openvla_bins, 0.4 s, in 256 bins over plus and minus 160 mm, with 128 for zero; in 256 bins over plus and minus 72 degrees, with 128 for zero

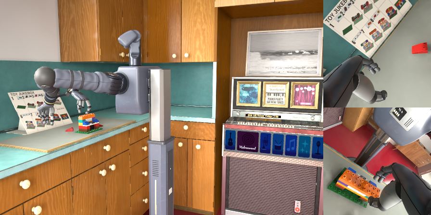R -499 26 1846, 0 99 13, 91 5 -42, 44, tips 15 17 124, 24 76 125, 7 76 125, -10 42 58, -22 41 52. L -669 88 1717, 1 99 13, 72 9 -69, 53, tips 15 -13 125, 23 -81 126, 6 -81 125, -10 -40 66, -21 -39 59. Base. Camera 413, -1 -99 -13

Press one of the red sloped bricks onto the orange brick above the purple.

128 109 183 129 180 135 142 128 128 128 128 128 128 127 127 129 128 128 132 129 128 130 148 114 151 128 128 128 141 128 128 128 128 128 128 128 128 128 128 128 128 128 128 128 128 128 128
